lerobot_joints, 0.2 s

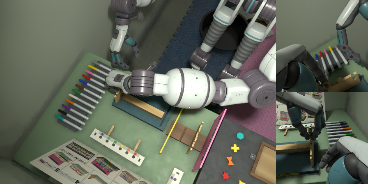R joints -3 23 18 125 47 -72 26, 473 -318 79, 1 54 -84, 97 -22 -13, 50, tips 22 23 153, 30 93 155, 6 93 154. L joints 57 2 -54 83 51 -72 -25, 617 -271 98, -2 0 -100, -15 99 0, 2, tips 21 -44 153, 30 -66 155, 6 -68 153. Torso joints 525. Camera 927 46 1147, -30 -22 -93, -57 82 -1
{"right_j1.pos": -3.2, "right_j2.pos": 23.1, "right_j3.pos": 17.8, "right_j4.pos": 124.8, "right_j5.pos": 47.3, "right_j6.pos": -72.0, "right_j7.pos": 25.7, "right_grip.pos": 42, "right_thumb_x.pos": 21.7, "right_thumb_y.pos": 22.6, "right_thumb_z.pos": 153.1, "right_index_x.pos": 30.0, "right_index_y.pos": 92.9, "right_index_z.pos": 154.6, "right_middle_x.pos": 5.8, "right_middle_y.pos": 93.0, "right_middle_z.pos": 154.5, "left_j1.pos": 56.9, "left_j2.pos": 1.6, "left_j3.pos": -54.0, "left_j4.pos": 82.9, "left_j5.pos": 50.6, "left_j6.pos": -72.4, "left_j7.pos": -25.1, "left_grip.pos": 2, "left_thumb_x.pos": 21.1, "left_thumb_y.pos": -44.4, "left_thumb_z.pos": 153.1, "left_index_x.pos": 29.8, "left_index_y.pos": -66.2, "left_index_z.pos": 154.8, "left_middle_x.pos": 6.4, "left_middle_y.pos": -67.8, "left_middle_z.pos": 153.5, "t1.pos": 525.4}

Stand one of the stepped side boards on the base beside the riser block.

{"right_j1.pos": -3.2, "right_j2.pos": 23.1, "right_j3.pos": 17.8, "right_j4.pos": 124.8, "right_j5.pos": 47.3, "right_j6.pos": -72.0, "right_j7.pos": 25.7, "right_grip.pos": 42, "right_thumb_x.pos": 21.8, "right_thumb_y.pos": 23.0, "right_thumb_z.pos": 153.3, "right_index_x.pos": 30.1, "right_index_y.pos": 93.0, "right_index_z.pos": 154.6, "right_middle_x.pos": 5.9, "right_middle_y.pos": 93.1, "right_middle_z.pos": 154.4, "left_j1.pos": 56.9, "left_j2.pos": 1.6, "left_j3.pos": -54.0, "left_j4.pos": 82.9, "left_j5.pos": 50.5, "left_j6.pos": -72.3, "left_j7.pos": -25.1, "left_grip.pos": 4, "left_thumb_x.pos": 20.9, "left_thumb_y.pos": -42.4, "left_thumb_z.pos": 153.4, "left_index_x.pos": 29.7, "left_index_y.pos": -67.0, "left_index_z.pos": 154.8, "left_middle_x.pos": 6.4, "left_middle_y.pos": -68.7, "left_middle_z.pos": 153.4, "t1.pos": 525.3}
